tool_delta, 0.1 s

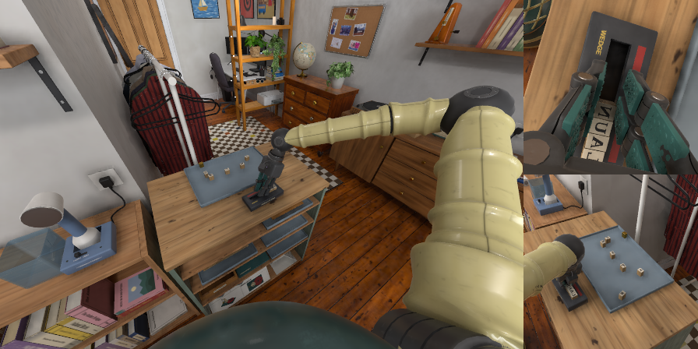R 1 557 541, -33 92 -21, -55 -1 83, 21. Camera 612, 0 66 75, 100 0 0

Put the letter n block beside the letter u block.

R499500500500500500510
